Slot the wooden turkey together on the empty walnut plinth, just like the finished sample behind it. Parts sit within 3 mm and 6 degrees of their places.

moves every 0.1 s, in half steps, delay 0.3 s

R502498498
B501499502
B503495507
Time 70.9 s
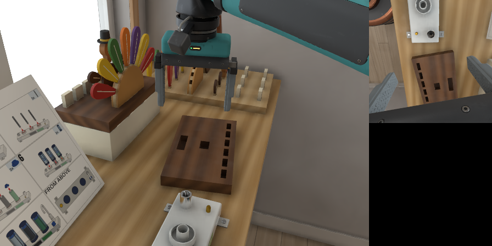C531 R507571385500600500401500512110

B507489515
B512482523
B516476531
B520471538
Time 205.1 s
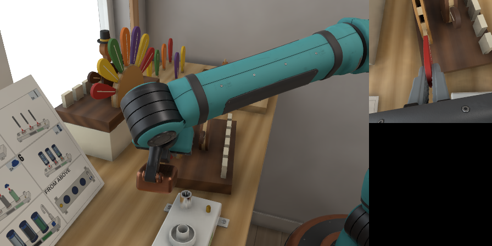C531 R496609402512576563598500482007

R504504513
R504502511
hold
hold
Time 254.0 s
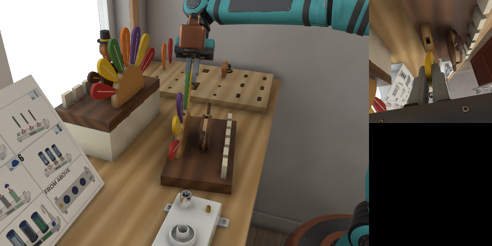C531 R508597467488572432598500483007

hold
R502498498500500500513
hold
hold
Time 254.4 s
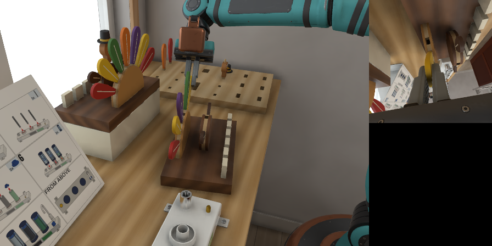C531 R508598466488572432598500483007

hold
R502496500
R503488508
R505478517
R509458537
R510444555
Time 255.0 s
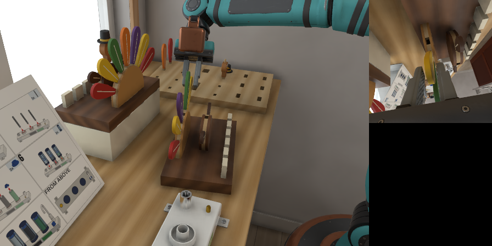C531 R508598466488572432598500483020

R508442578504500499500
R503450599508500499504
R495468619515502495500
R487484636525502492500
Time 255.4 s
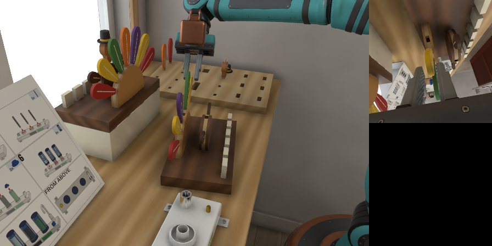C531 R509593471488572432598500483020

R483498645533504490500
R479506652539504489500
R478512653543504488500
R477516655544504487500
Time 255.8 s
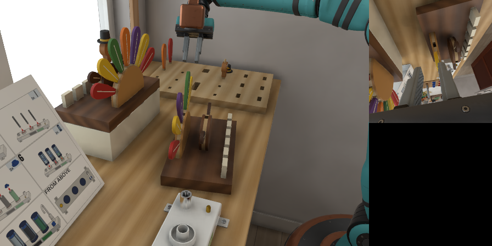C531 R508587488489577437598499482024

R476518654545504489500
R475518654545504489500
R476518653545504490500
R475518653545506490500
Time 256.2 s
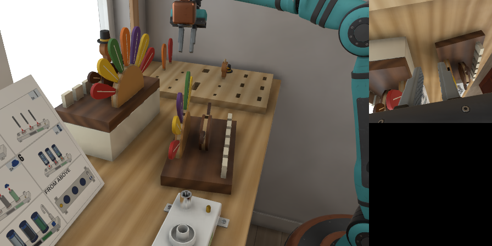C531 R505588513493589454598497479024

R475518654545506491500
R474516655545506491500
R472516654545504490500
R473516654545504490500
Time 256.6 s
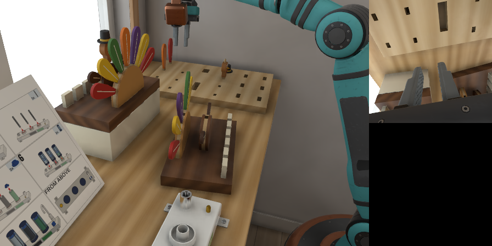C531 R501592537498597476597496476024

R475514655543504492500
R475514653541504492500
R476512645536504494500
R477514630528502496500
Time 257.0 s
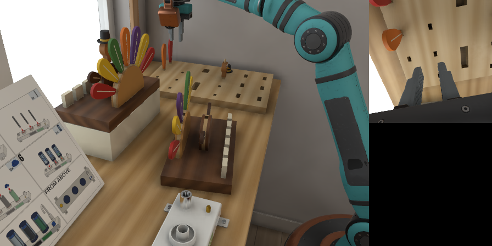C531 R496595562503600499596497472024

R483512600
R488512567510500499500
R494506535
hold
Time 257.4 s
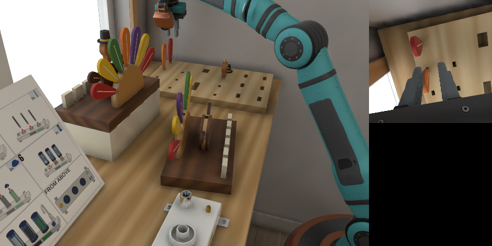C531 R492597586507598518595499470024

hold
hold
hold
hold
